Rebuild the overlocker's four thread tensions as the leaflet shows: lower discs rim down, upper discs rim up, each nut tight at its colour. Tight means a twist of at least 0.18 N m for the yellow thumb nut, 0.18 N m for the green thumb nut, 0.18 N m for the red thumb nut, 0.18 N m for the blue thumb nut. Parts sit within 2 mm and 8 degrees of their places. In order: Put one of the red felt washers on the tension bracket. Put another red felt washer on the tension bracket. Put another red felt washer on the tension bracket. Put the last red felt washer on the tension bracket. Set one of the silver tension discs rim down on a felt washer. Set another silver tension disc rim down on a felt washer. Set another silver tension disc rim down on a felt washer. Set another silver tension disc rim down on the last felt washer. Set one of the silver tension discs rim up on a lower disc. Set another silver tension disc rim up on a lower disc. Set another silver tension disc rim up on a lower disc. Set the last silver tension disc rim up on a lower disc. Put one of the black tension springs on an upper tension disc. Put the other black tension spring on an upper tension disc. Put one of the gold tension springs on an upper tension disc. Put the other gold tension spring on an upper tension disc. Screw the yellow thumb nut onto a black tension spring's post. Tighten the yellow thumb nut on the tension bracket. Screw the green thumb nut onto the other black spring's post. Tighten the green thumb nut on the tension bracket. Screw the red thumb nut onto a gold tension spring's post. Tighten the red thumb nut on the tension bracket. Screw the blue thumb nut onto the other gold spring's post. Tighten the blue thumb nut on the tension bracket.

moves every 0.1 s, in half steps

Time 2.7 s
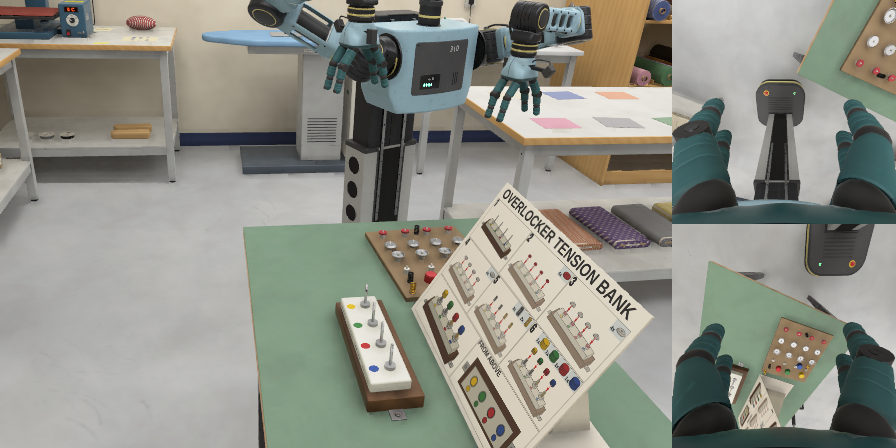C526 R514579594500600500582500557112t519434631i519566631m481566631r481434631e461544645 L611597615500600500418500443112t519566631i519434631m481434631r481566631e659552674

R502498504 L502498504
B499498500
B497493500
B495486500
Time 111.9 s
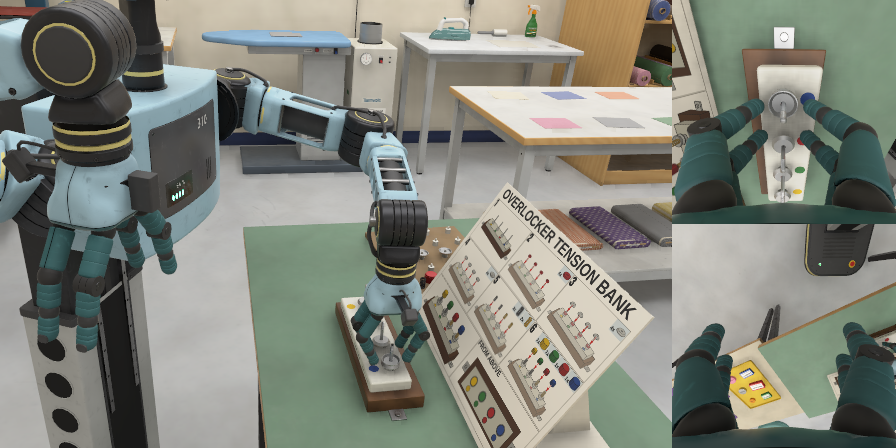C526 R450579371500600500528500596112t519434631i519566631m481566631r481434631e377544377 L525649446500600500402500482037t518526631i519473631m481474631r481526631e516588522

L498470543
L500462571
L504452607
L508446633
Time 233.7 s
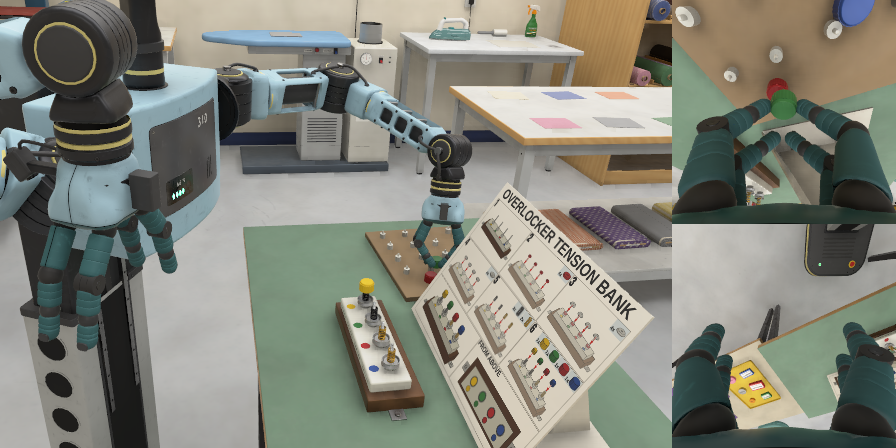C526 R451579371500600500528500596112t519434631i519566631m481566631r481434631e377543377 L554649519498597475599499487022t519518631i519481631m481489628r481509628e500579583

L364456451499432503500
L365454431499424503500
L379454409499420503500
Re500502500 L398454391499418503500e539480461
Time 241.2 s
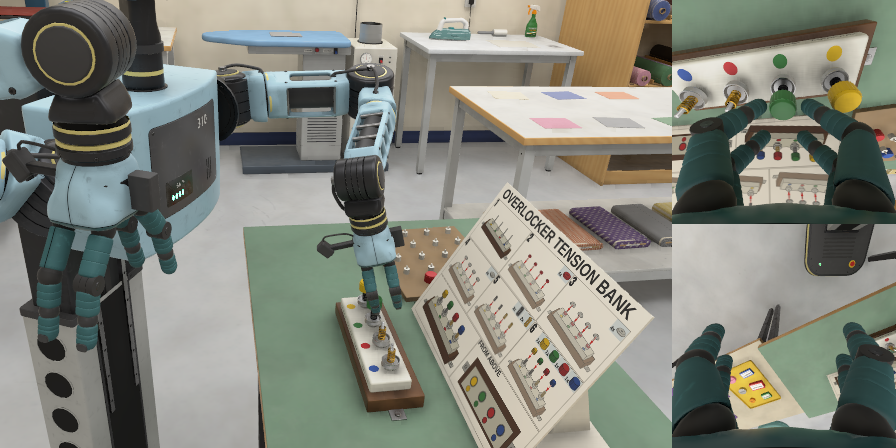C526 R450579371500600500528500596112t519434631i519566631m481566631r481434631e377544377 L526641470526597501496500600032t519524631i519476631m481477631r481523631e518572545

L495486513500402500500t499500500m500498500e502496468
L492484517500364500500e503496459
L491486518500344500500e502500457
L485490516500338500500
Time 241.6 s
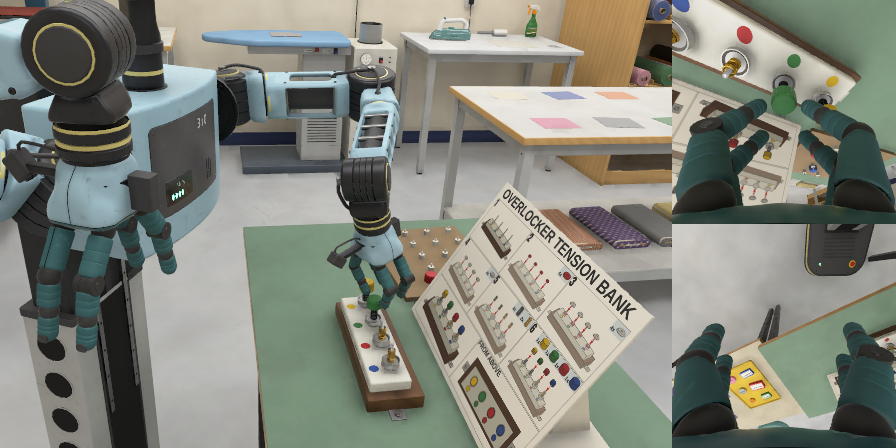C526 R450579371500600500528500596112t519434631i519566631m481566631r481434631e377544377 L525639473520597515441500580032t518524631i519476631m481476631r481524631e518572540

L482494513502336499500
L480496509502336499500
L478498506502336499500
L479498501500336500500
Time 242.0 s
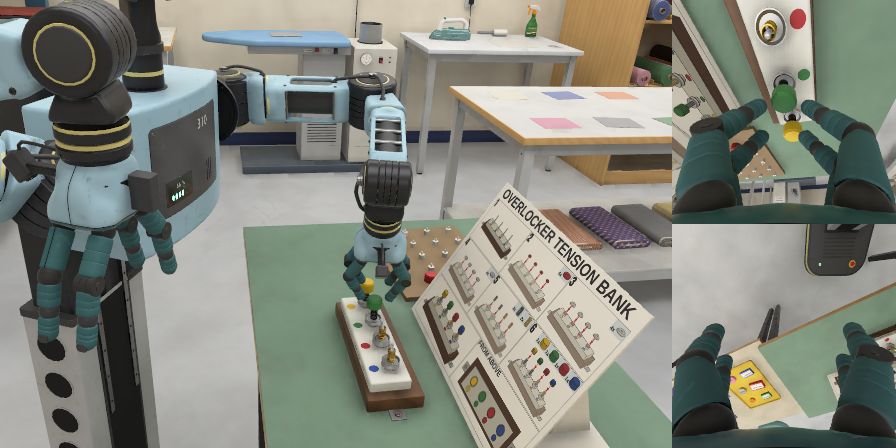C526 R450579371500600500528500596112t519434631i519566631m481566631r481434631e377544377 L521638474498597526400500493032t518524631i519476631m481476631r481524631e518574536

L480500496500338500500
L483500492500336500500
L485500492500336500500e500508533
L488498488500336500500
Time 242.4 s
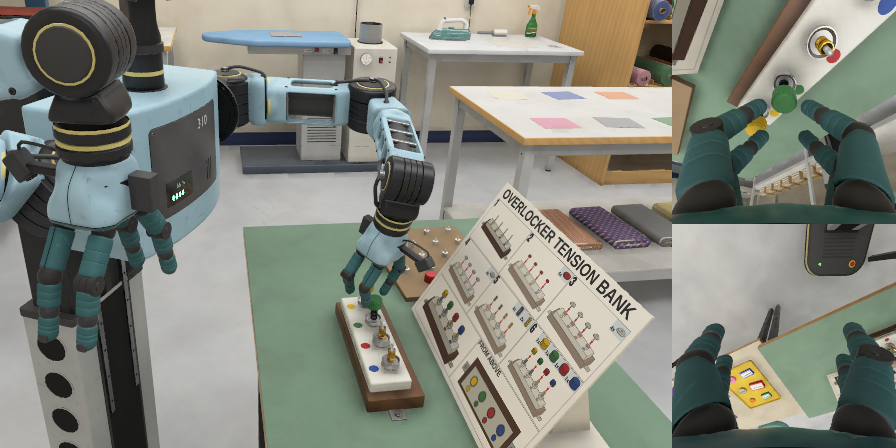C526 R450579371500600500528500596112t519434631i519566631m481566631r481434631e377544377 L518638473481597517434500425032t518524631i519476631m481476631r481524631e518577539

L490498485500336500500
L497498484501336502500
L499500483501336502500
L504500485498336501500
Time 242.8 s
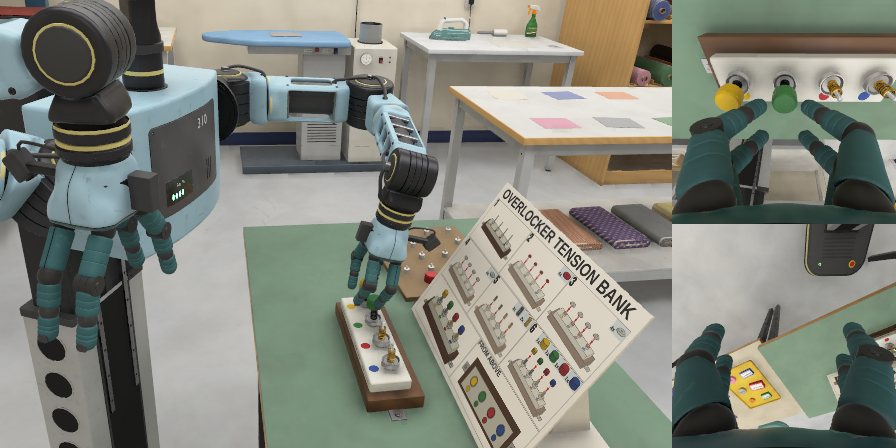C526 R450579371500600501528500596112t519434631i519566631m481566631r481434631e377544377 L517638469476597494528501404032t518524631i519476631m481476631r481524631e517577547

L507500486498336501500e489488552
L512498488498336501500
L514498491498336501500
L517498494498336501500
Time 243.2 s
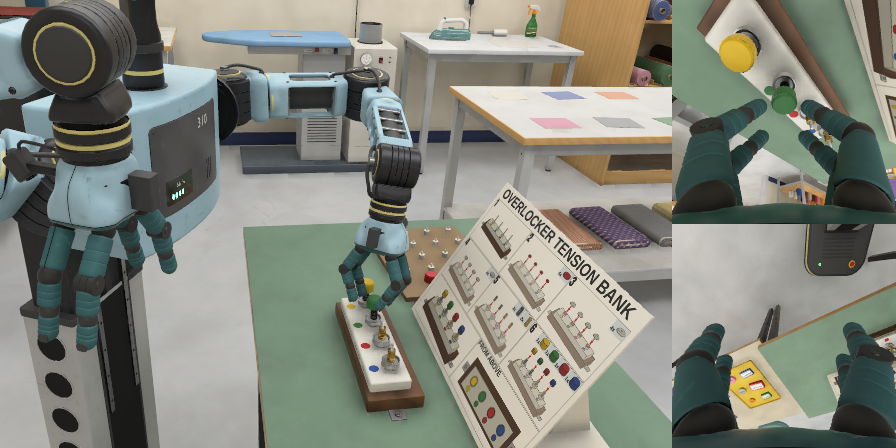C526 R450579371500600500528500596112t519434631i519566631m481566631r481434631e377544377 L520638466491597477592500461032t518524631i519476631m481476631r481524631e516575554

L517498499498336501500
L517502503498336501500
L516504506498336501500
L514510511498336501500e506488471
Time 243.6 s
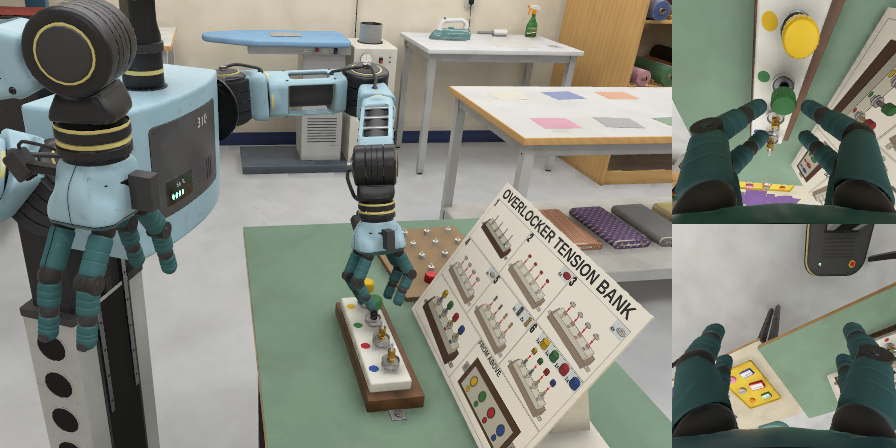C526 R450579371500600500528500596112t519434631i519566631m481566631r481434631e377543377 L523639467512597478588500547032t518524631i519476631m481476631r481524631e516573555

L512512512497342499500t500494500i500506500m500505500r500495500
L510508511497380499500t500498500i500502500m500501500r500499500
L506504508499426498500t500495499i500508498m500508498r500492498
L501500506499464498500t500495500i500505500m500504500r500496500
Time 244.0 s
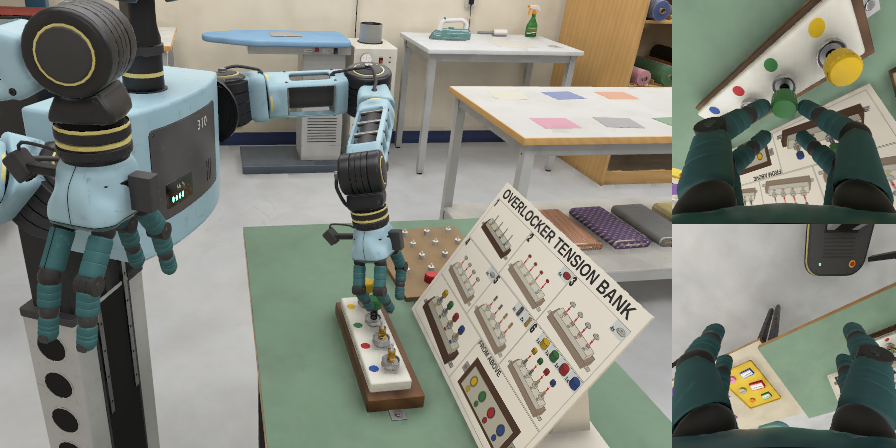C526 R450579371500600500528500596112t519434631i519566631m481566631r481434631e377544377 L525640468523597488546500589025t518521631i519479631m481479630r481521630e517572550

Lt500496500
Lt500502500i500498500m500502501r500498501
L498500501500508500500m500503501r500497501
L495500498500550500500i500499500m500504501r500496501
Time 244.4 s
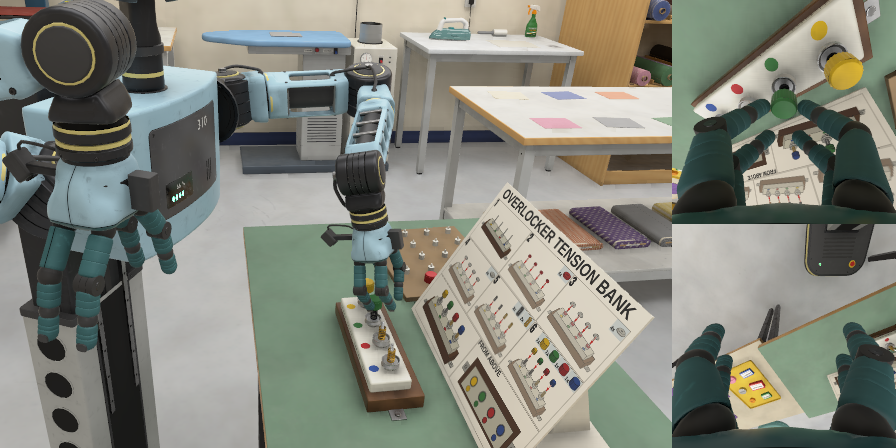C526 R450579371500600500528500596112t519434631i519566631m481566631r481434631e377544377 L525640468523597489543500590026t518521631i519479631m481483631r481516631e517572549

L492500493501598502500t500495499i500507498m500504498r500496498
L488500493500636500500t500490497i500515495m500510495r500490495
L483500492500656500500t500497500i500504500m500501500r500499500e493504532
L482498495498662501500i500503500m500502500r500498500
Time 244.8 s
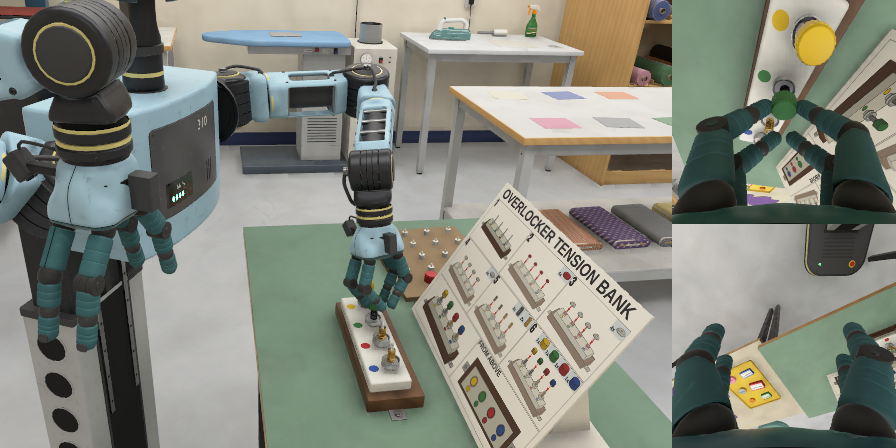C526 R450579371500600500528500596112t519434631i519566631m481566631r481434631e377544377 L523641466510597478591500542021t518519631i519482631m481489629r481511629e516574554

L479498499498664501500t500494498i500510497m500507498r500493498
L479498503498664501500t500489495i500518492m500515493r500485493
L480498505497666499500i500518492m500514493r500486493
L481498511497666499500t500488496i500519493m500512495r500488495
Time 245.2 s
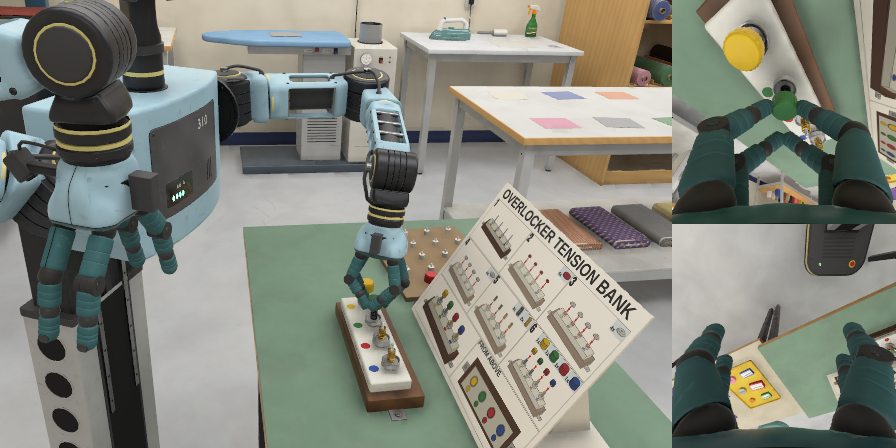C526 R451579371500600500528500596112t519434631i519566631m481566631r481434631e377544377 L520641467488597478590501455019t518518630i519483630m481494627r481506627e516576554

L483498515497666499500i500518493m500511495r500489495
L486498518498666501500
L489498519498666501500e509504445
L494498520500666500500e508494443
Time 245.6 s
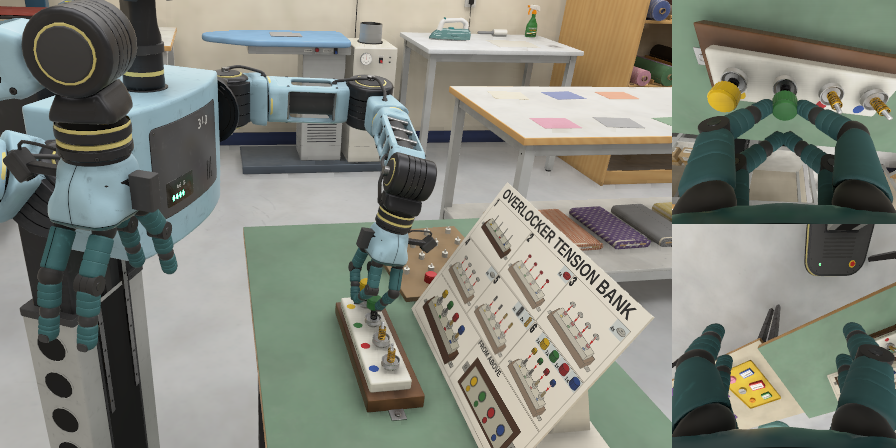C526 R451579371500600500528500596112t519434631i519566631m481566631r481434631e377544377 L518641469475597495521500402019t518518630i519483630m481494628r481505628e517578548

L497498521500666500500
L501498521500666500500
L505498520500666500500
L510498517500666500500
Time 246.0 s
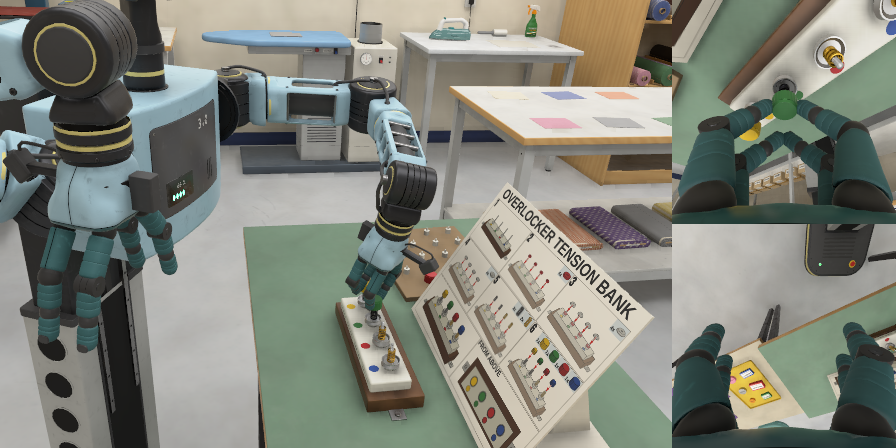C526 R451579371500600500528500596112t519434631i519566631m481566631r481434631e377544377 L518641472478597514446500416019t518518630i519483630m481494628r481505628e518577540

L513498514500666500500
L514498511502666499500
L517498508501666497500
L517498503501666497500e499474498
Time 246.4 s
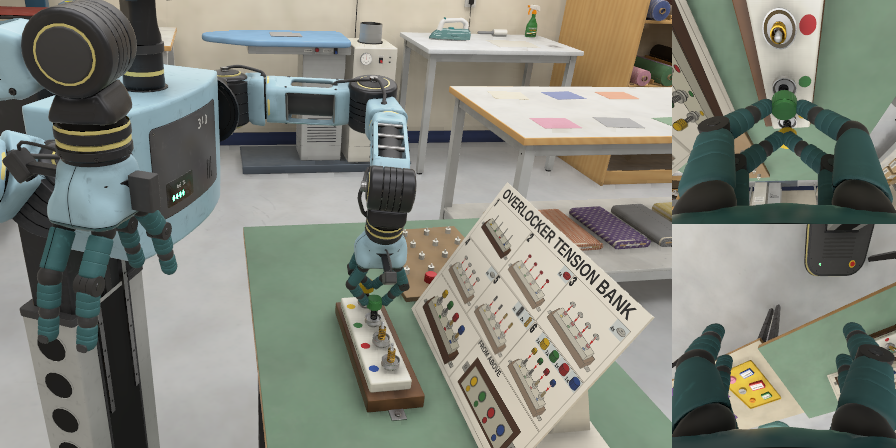C526 R450579371500600500528500596112t519434631i519566631m481566631r481434631e377544377 L521641474497597525400500490019t518517630i519483631m481494628r481505628e518575536

L517498499499666498500
L515498495500666500500
L514498491500666500500
L510498489502666499500
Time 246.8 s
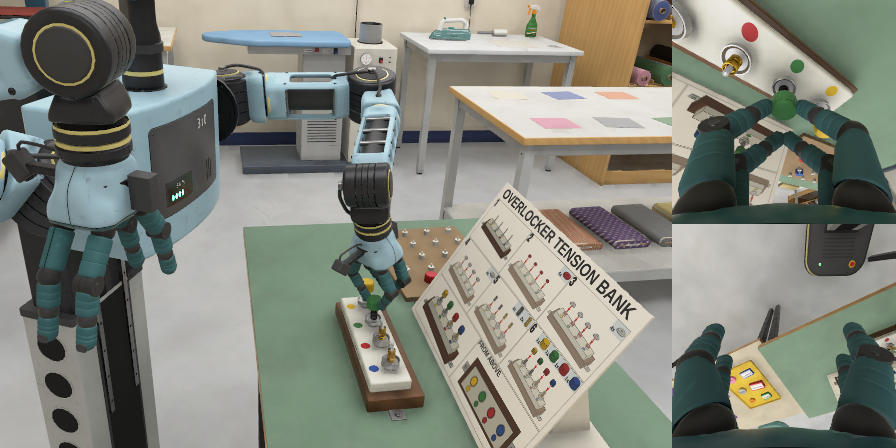C526 R450579371500600500528500596112t519434631i519566631m481566631r481434631e377544377 L524641472520597515439500579019t518517630i519483631m481494628r481505628e518572538

L507498488501658497500t500492497i500514494m500508496r500492496
L504498489499620498500t500497499i500505498m500503499r500497499
L502498495499574498500t500501500i500499500m500499500r500501500
L502498499500536500500t500503500i500497500m500497500r500503500
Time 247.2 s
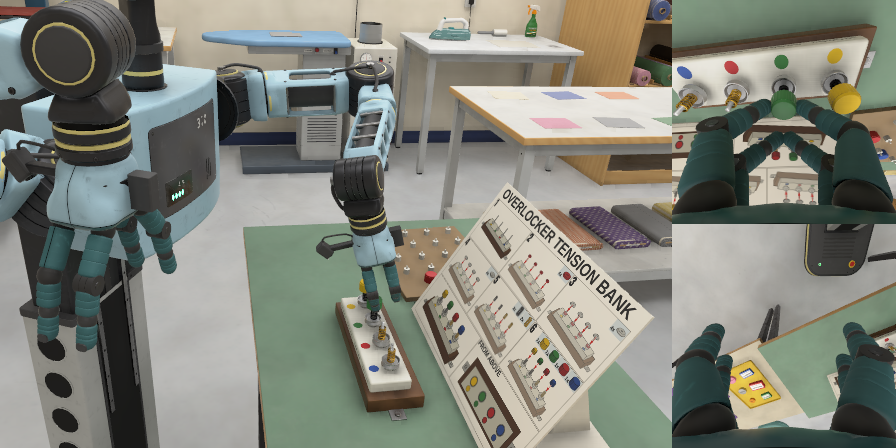C526 R450579371500600500528500596112t519434631i519566631m481566631r481434631e377544377 L525641470526597501496500600022t519518630i519481631m481493628r481507628e518571544

Lt500505500i500496500m500495500r500505500
Lt500508501i500494500m500487502r500513502
Lt500504501m500487502r500514502
Li500498500m500489502r500512502
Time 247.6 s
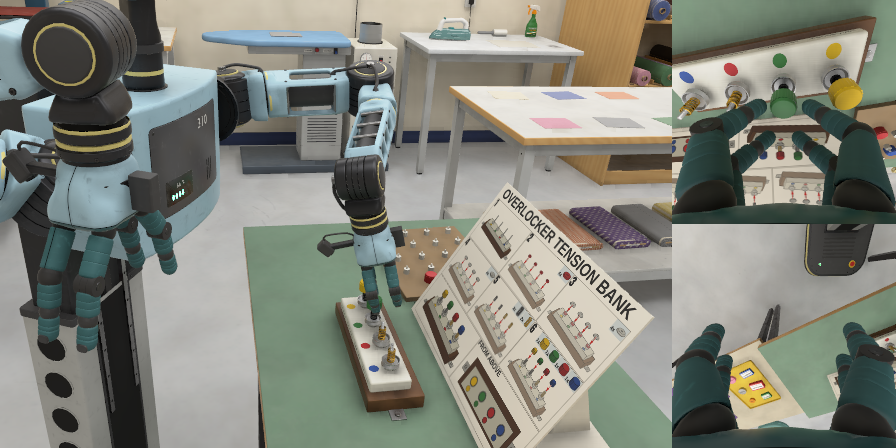C526 R450579371500600500528500596112t519434631i519566631m481566631r481434631e377544377 L526641470526597500500500600034t519525631i519475631m481482630r481518630e517571545

Lt500499500m500493501
L497498504500492500500i500501500m500496501r500504501
L497494508500450500500
L495490513500402500500
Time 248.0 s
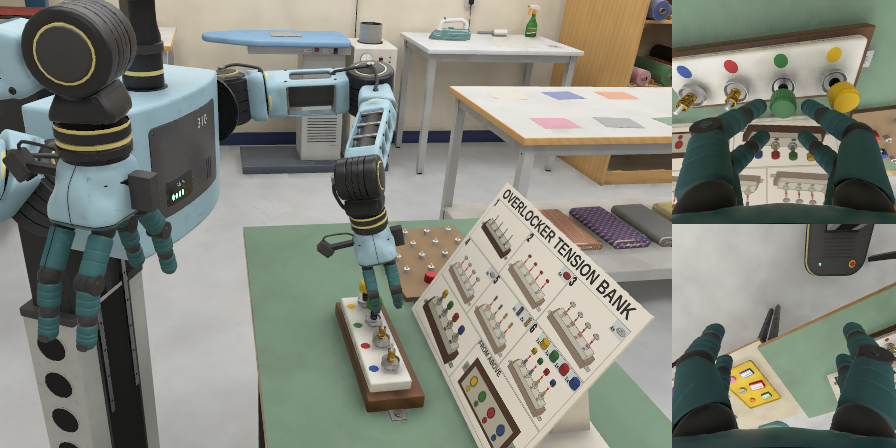C526 R450579371500600500528500596112t519434631i519566631m481566631r481434631e377544377 L525640471525597503488500599033t519524631i519476631m481477631r481523631e518571544

L492486517499364498500
L488488517499344498500
L485490516499338498500
L483496515500336500500e501508469
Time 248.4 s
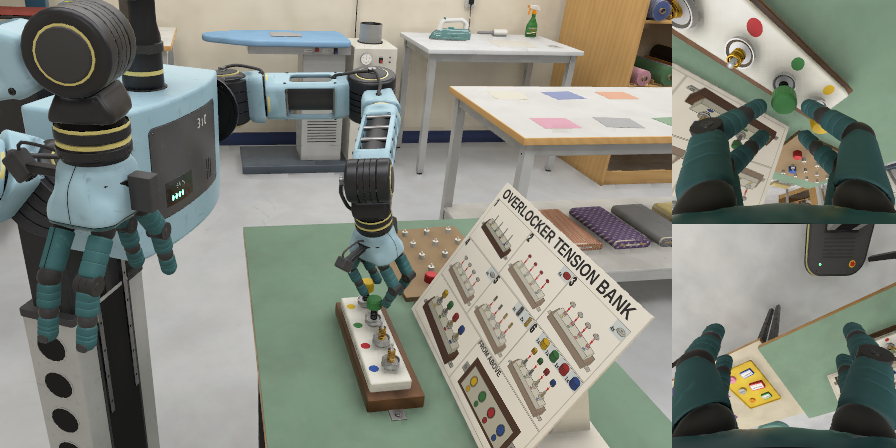C526 R450579371500600500528500596112t519434631i519566631m481566631r481434631e377544377 L524639473515597520419500558032t519524631i519476631m481476631r481524631e518572538

L481498511500336500500e500510478
L479498508502336499500
L479498501502336499500
L479498497500336500500
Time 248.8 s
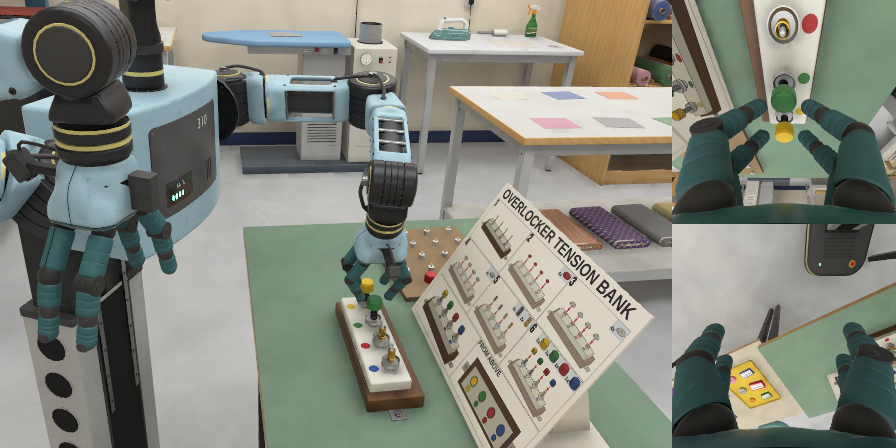C526 R450579371500600500528500596112t519434631i519566631m481566631r481434631e377544377 L520638474493597525404500473032t519524631i519476631m481476631r481524631e518574536

L483500492500336500500
L484500490500334500500
L488500488500334500500
L491498486500334500500e498504547
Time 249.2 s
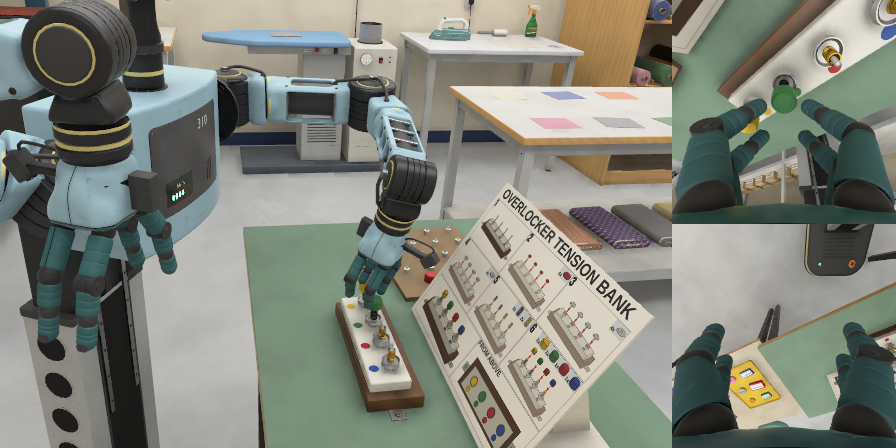C526 R450579371500600500528500596112t519434631i519566631m481566631r481434631e377544377 L518639472478597513451500413032t519524631i519476631m481476631r481524631e518576540

L495498485500336500500e494496552
L500498482498336501500
L504498485498336501500
L508498485499336503500
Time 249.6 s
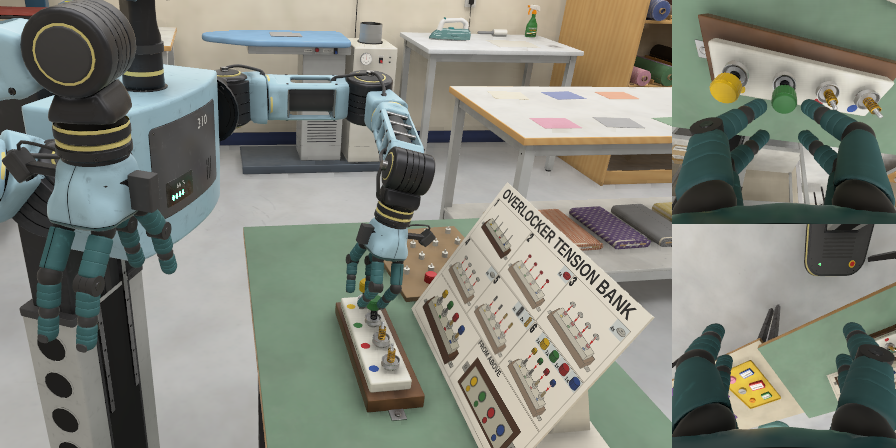C526 R450579371500600500528500596112t519434631i519566631m481566631r481434631e377544377 L518638468477597491537500407032t519524631i519476631m481476631r481524631e517576548

L512498488499336503500
L514498491498334501500
L515498495498334501500
L517500499498334501500e495474513
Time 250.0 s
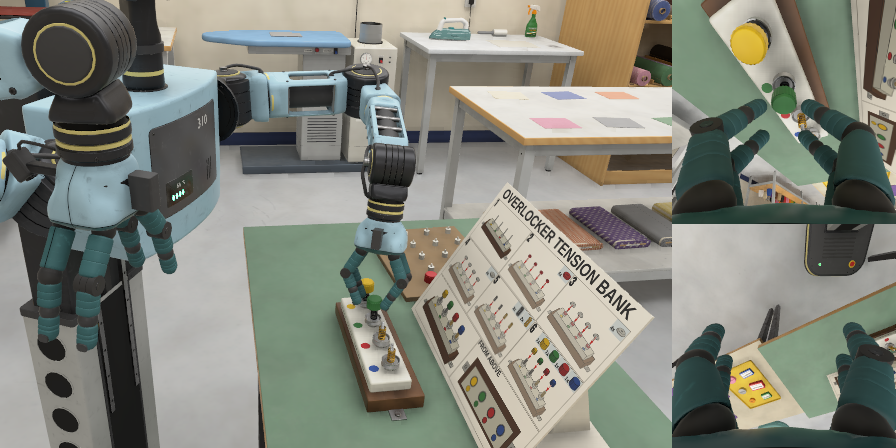C526 R450579371500600500528500596112t519434631i519566631m481566631r481434631e377544377 L521638466496597476598500482032t519524631i519476631m481476631r481524631e516574555

L517502503498336501500e499476498
L516506506498336501500
L513510509497336499500
L512510512497342499500t500494500i500506500m500505500r500495500
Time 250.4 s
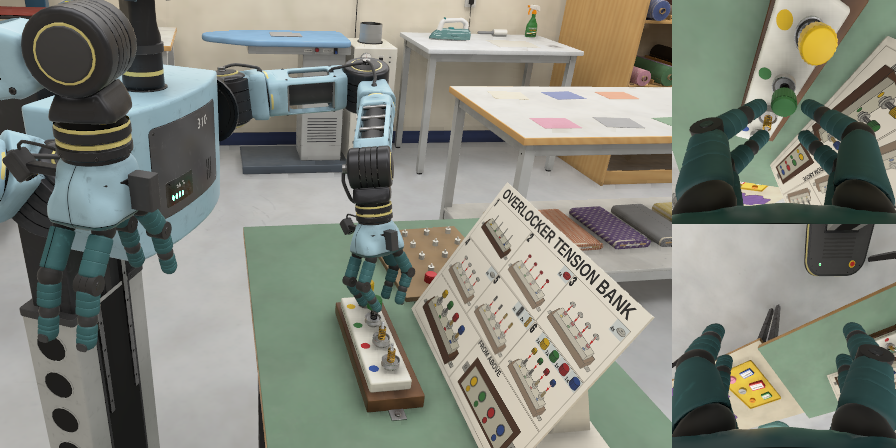C526 R450579371500600500528500596112t519434631i519566631m481566631r481434631e377544377 L524639467514597479583500556032t519524631i519476631m481476631r481524631e516571553

L510508511497380499500t500490500i500510500
L506504508499426498500t500495500i500507500m500505500r500495500
L503500505499464498500t500499500i500505500m500505500r500495500
L500500504t500501500i500499500m500505500r500495500
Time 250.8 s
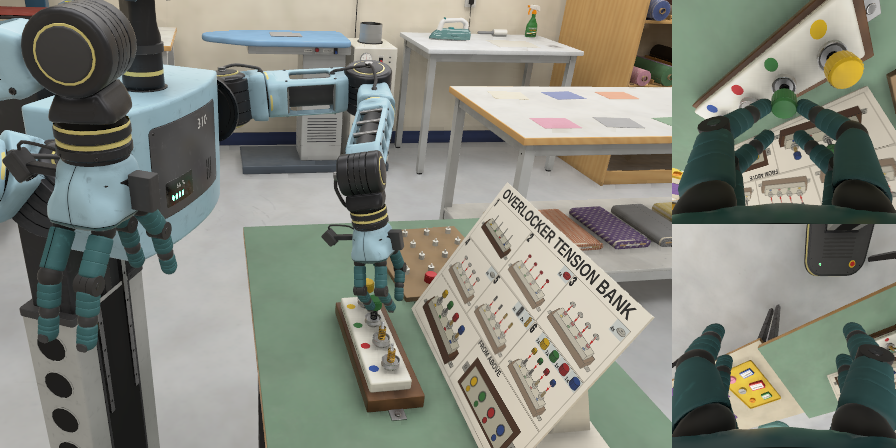C526 R450579371500600500528500596112t519434631i519566631m481566631r481434631e377544377 L525640468523597489543500590022t518519631i519481632m481482631r481518631e517571549

Lt500497499i500504499m500503499r500497499
L499500503500508500500t500491497i500512496m500508497r500491497
L495500498500550500500t500487495i500519492m500514493r500486493
L490500494500598500500t500486495i500521491m500516493r500484493e494496525
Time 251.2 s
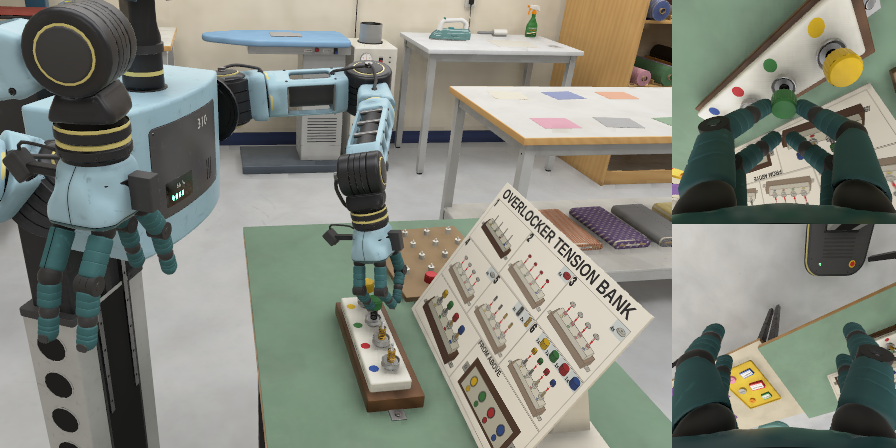C526 R451579371500600500528500596112t519434631i519566631m481566631r481434631e377544377 L525641468522597486552500585019t519517631i519482631m481493627r481507627e517572550

L485498492500636500500t500486495i500522491
L481498493500654500500i500521491m500507497r500493497
L480498496500662500500
L478498500500664500500
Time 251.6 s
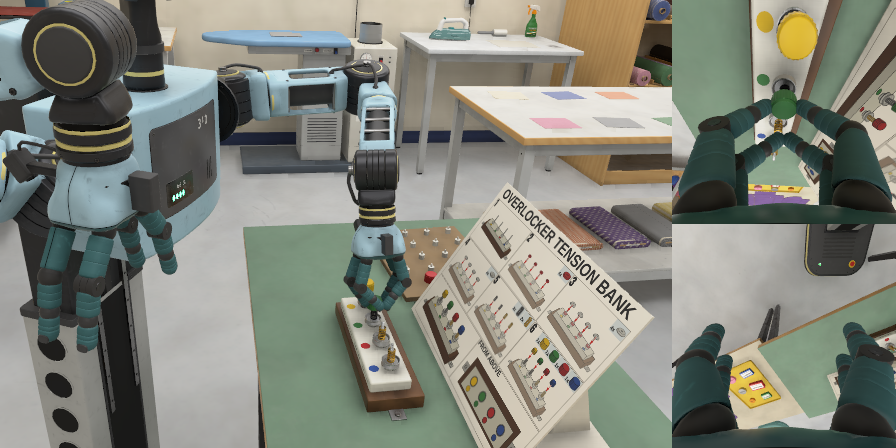C526 R451579371500600501528500596112t519434631i519566631m481566631r481434631e377544377 L522641466505597476598500520019t519517631i519483631m481494627r481506627e516572554

L478498504498666501500
L479498508498666501500
L482498513498666501500
L484498517498666501500e507510463
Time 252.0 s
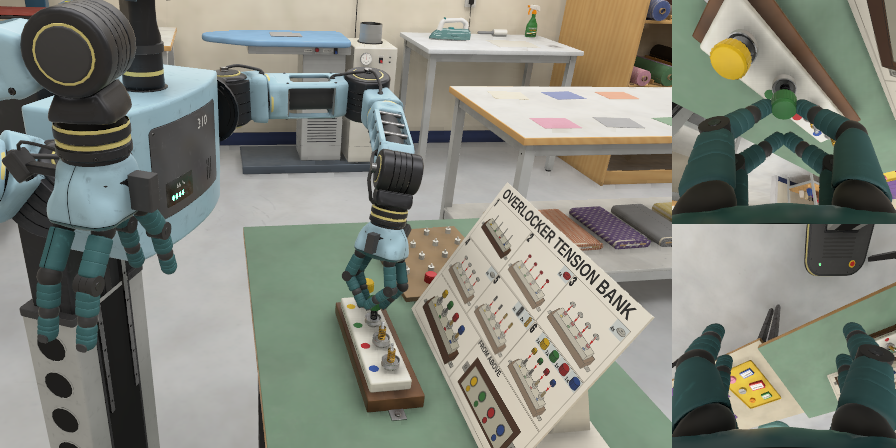C526 R450579371500600500528500596112t519434631i519566631m481566631r481434631e377544377 L519641467484597481577500436019t519517631i519483631m481494627r481506627e516575553

L487498519498666501500
L491498522500666500500
L495498522500664500500
L500498522500664500500
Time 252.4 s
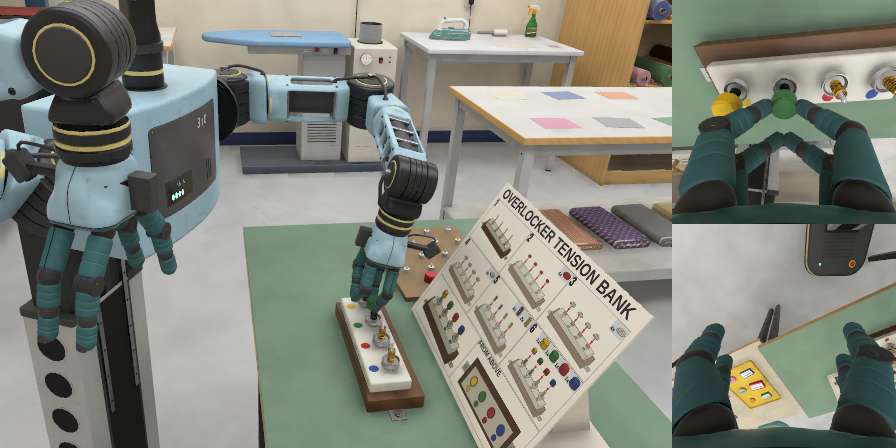C526 R450579371500600500528500596112t519434631i519566631m481566631r481434631e377544377 L517641470475597501498500400018t519517631i519483631m481494627r481506627e518576546

L504498522500664500500
L508498521500666500500
L512498516500666500500e501486455
L515498513502666499500
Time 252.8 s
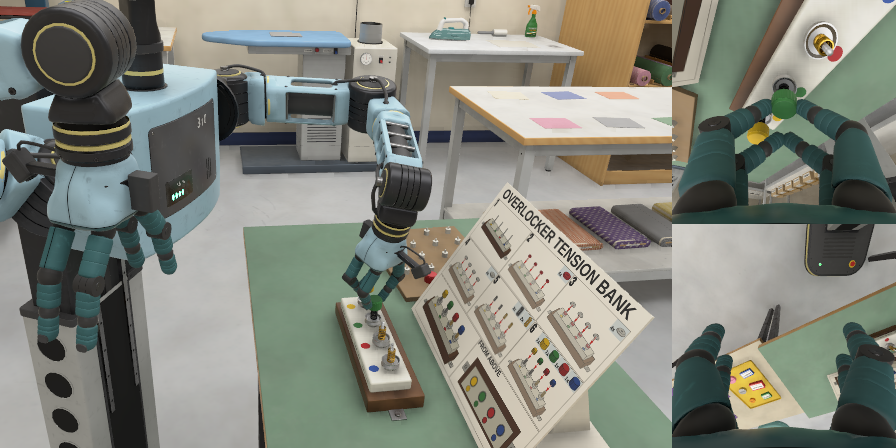C526 R450579371500600500528500596112t519434631i519566631m481566631r481434631e377544377 L519641473485597520420500439018t519517631i519483631m481494627r481506627e518576538

L518498509502664499500
L519498507502664499500
L518498500500664500500
L517498499500666500500
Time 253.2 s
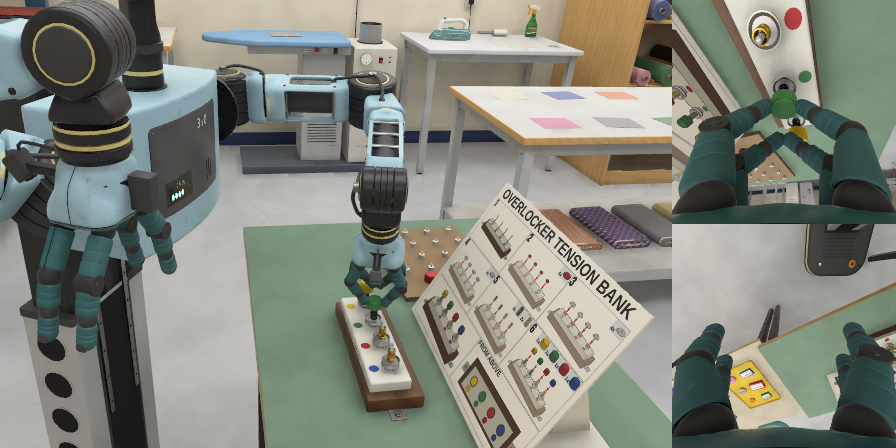C526 R450579371500600500528500596112t519434631i519566631m481566631r481434631e377544377 L522641474507597525403500524018t519517631i519483631m481494627r481506627e518573536

L516498492500666500500
L513498490502664499500
L509498487502664499500e497480537
L506498484502658499500t500490497i500516494m500505498r500495498
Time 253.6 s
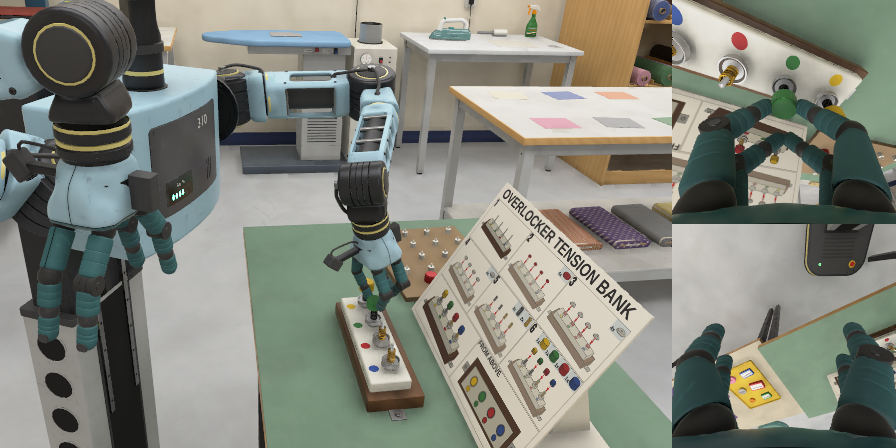C526 R450579371500600501528500596112t519434631i519566631m481566631r481434631e377544377 L525641472524597510458500591018t519517631i519483631m481494627r481506627e518571540

L503498488500620500500t500497499i500506498m500502499r500498499
L499498494500574500500t500501500i500499500m500499500r500501500
Lt500503500i500497500m500497500r500503500
Lt500505500i500495500m500495500r500505500
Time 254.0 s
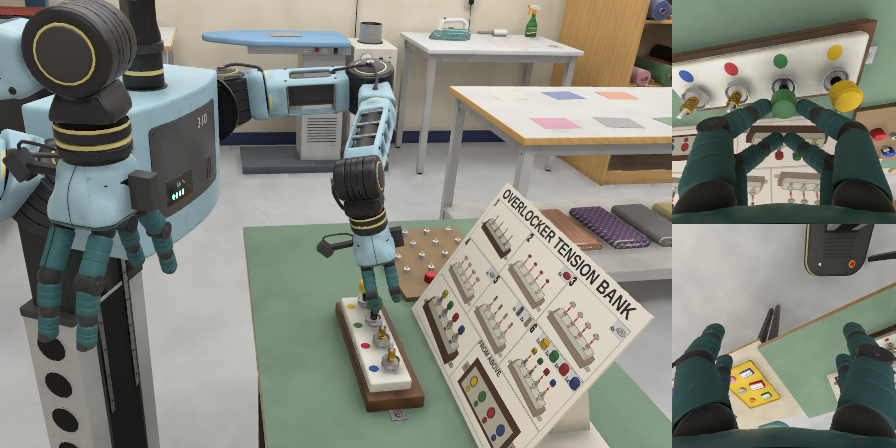C526 R450579371500600500528500596112t519434631i519566631m481566631r481434631e377544377 L525641470526597500498500600023t519519631i519480631m481492627r481508627e517570544

L498498501500504500500t500507500i500494500m500489502r500512502
Lt500504500i500496500m500488503r500513503
L499500503t500501500m500489503r500511503
Lm500492502r500507502
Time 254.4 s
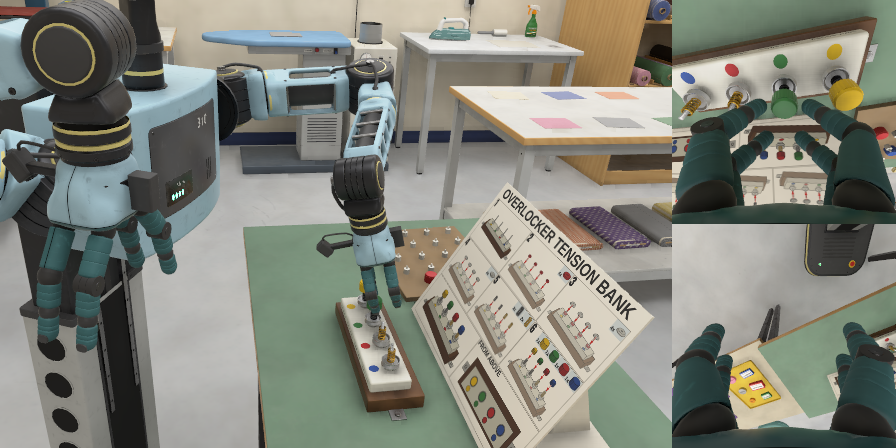C526 R450579371500600500528500596112t519434631i519566631m481566631r481434631e377544377 L525641470526597500500500600033t519524631i519476631m481480630r481521630e517570544

L500500504500492500500
L498494510500450500500m500497501
L496490515500402500500r500502501
L492486517500364500500
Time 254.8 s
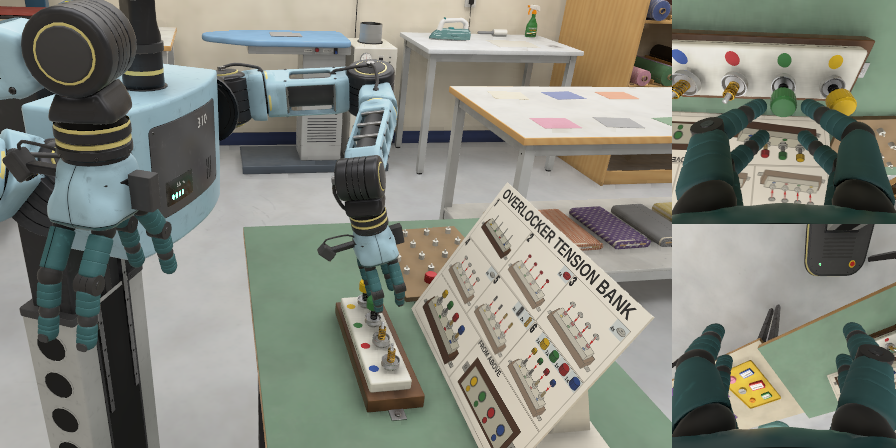C526 R450579371500600500528500596112t519434631i519566631m481566631r481434631e377544377 L525640471525597505480500598032t519524631i519476631m481476631r481523631e518570543

L489488519500346500500
L485490516500340500500
L483494515501336497500
L480498509502336499500e500512478
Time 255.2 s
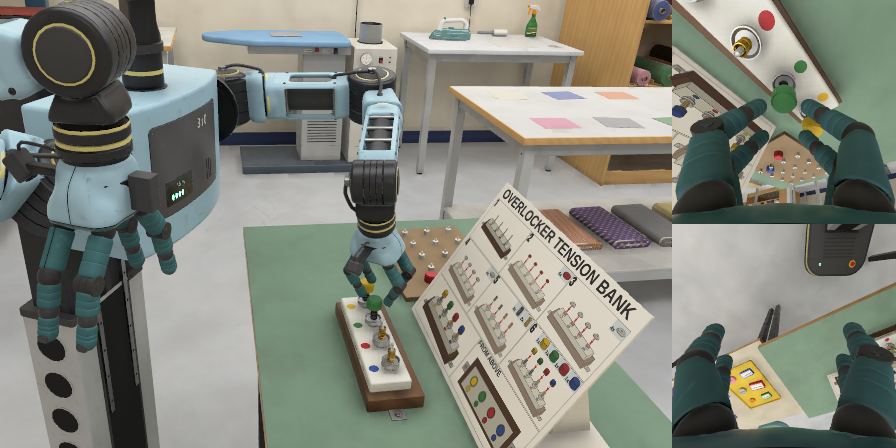C526 R450579371500600500528500596112t519434631i519566631m481566631r481434631e377544377 L523639474510597523408500539032t519524631i519476631m481476631r481524631e518572537

L478498506502336499500
L480498500500336500500
L479498499500336500500
L482500495500336500500
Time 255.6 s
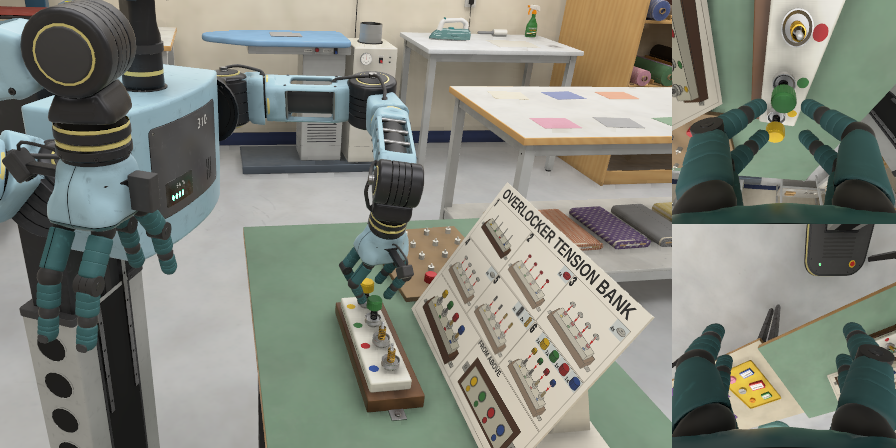C526 R450579371500600500528500596112t519434631i519566631m481566631r481434631e377544377 L519638474488597523412500453032t519524631i519476631m481476631r481524631e518574536

L484500490500336500500
L488500488500336500500e498504538
L490500485500336500500
L495498485500336500500
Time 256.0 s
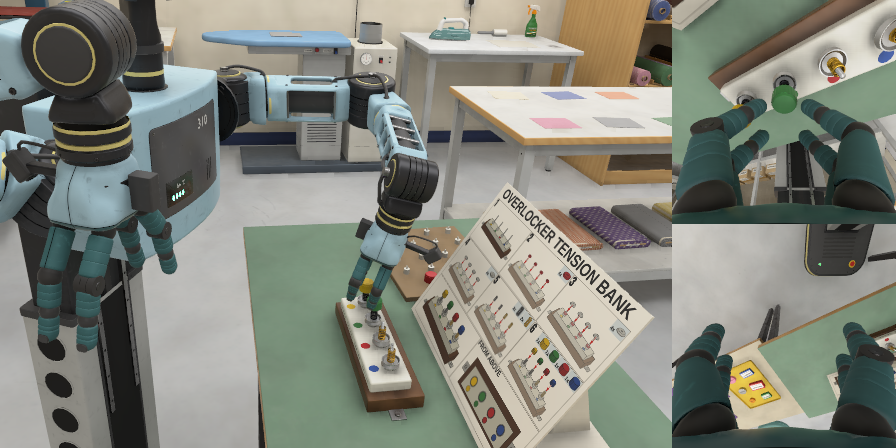C526 R450579371500600500528500596112t519434631i519566631m481566631r481434631e377544377 L517639471475597505481500402032t519524631i519476631m481476631r481524631e518575542

L499498483501334502500
L504498485499334503500
L508498485498334501500
L512498488498336501500
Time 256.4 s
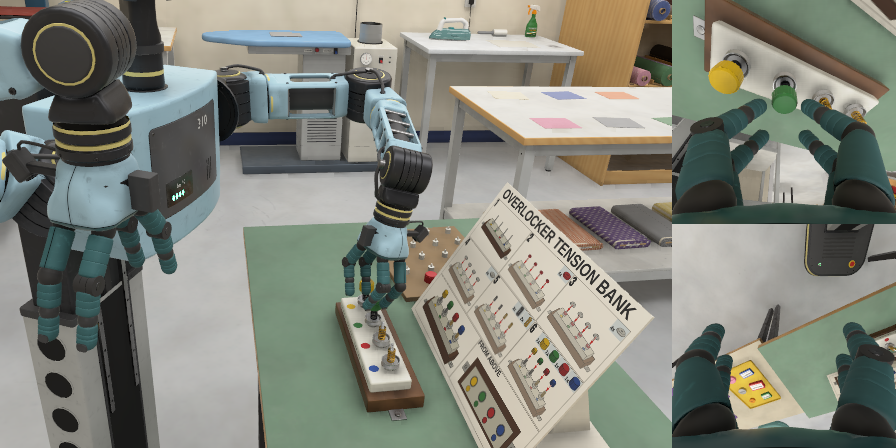C526 R450579371500600501528500596112t519434631i519566631m481566631r481434631e377544377 L518639467481597484565500424032t519524631i519475631m481476631r481524631e517575550

L514498491498336501500e491480533
L515498495498336501500e492474526
L516500497498336501500
L517502503498336501500
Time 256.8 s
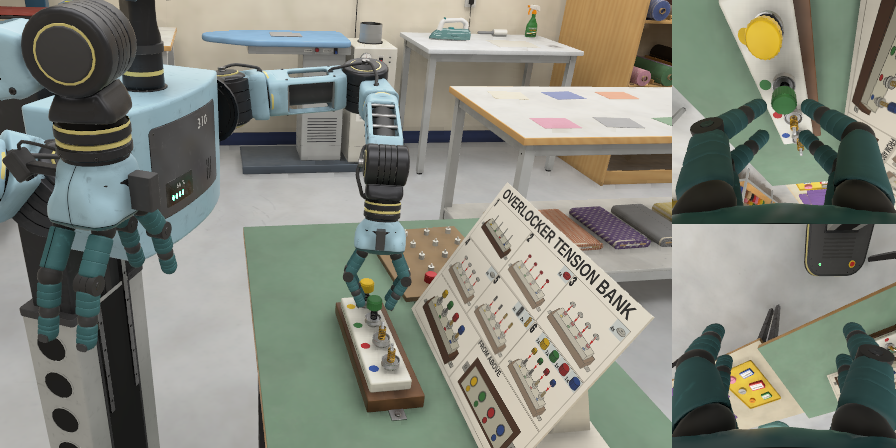C526 R450579371500600500528500596112t519434631i519566631m481566631r481434631e377544377 L521639466501597475600500503032t519524631i519475631m481476631r481524631e515571555

L516506506498336501500
L516510510498336501500
L513510514497342499500t500494500i500507500m500506500r500494500e507490459
L510508511499380498500t500490500i500511500m500510500e507492463
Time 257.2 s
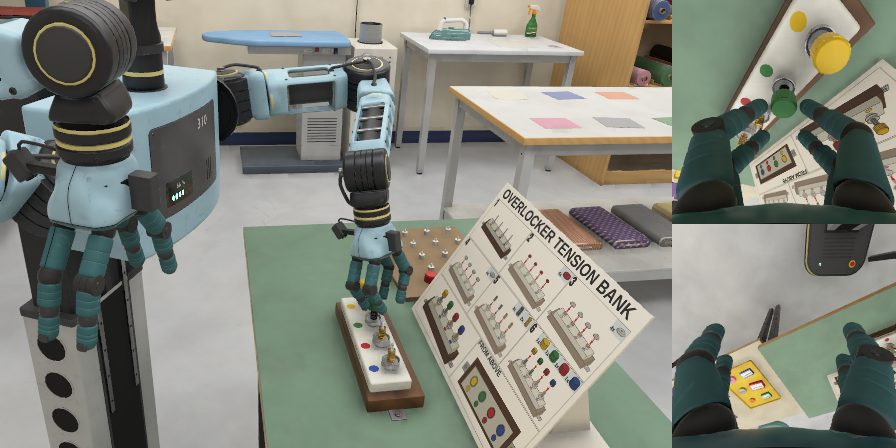C526 R450579371500600500528500596112t519434631i519566631m481566631r481434631e377544377 L524640467518597482570500572030t519523631i519476631m481477631r481523631e516570552

L504504509499424498500t500495500i500506500m500505500r500494500
Lt499500500i500501500m500505500r500494500
Lt500497499i500505498m500503499r500497499
Lt500491497i500513495m500510496r500490496
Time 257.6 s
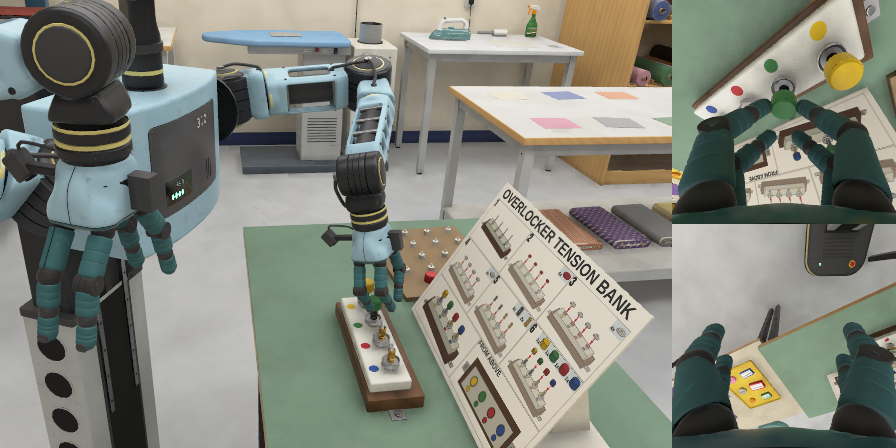C526 R450579371500600500528500596112t519434631i519566631m481566631r481434631e377544377 L525641468523597489542500591022t518519631i519481631m481485631r481516631e517569549

L498500501500506500500t500486495i500520492m500516493r500485493
L496500497500550500500t500485494i500522491m500516492r500484492
L492498493500598500500t500486495m500511495r500489495
L487498491500636500500
